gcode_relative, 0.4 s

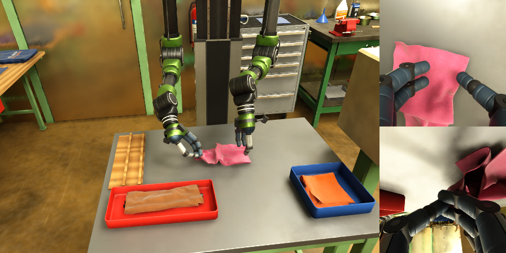R 545 -108 901, 29 67 -68, -92 40 0, 0, tips 0 -1 141, 12 3 143, -12 3 144. L 510 70 906, -2 0 -100, 98 18 -2, 35, tips 0 27 145, 12 -25 146, -12 -25 146. Base. Camera 1372 -87 1560, -84 -5 -54, -3 100 -4

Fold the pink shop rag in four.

T2 G91 G1 X6.5 Y3.2 Z-16.5 A0.1 B-0.4 C-5.8 S32.0
T2 M100 (thumb) 0.0 -0.8 -0.1
T2 M100 (index) 0.0 2.2 0.4
T2 M100 (middle) 0.0 0.3 -0.1
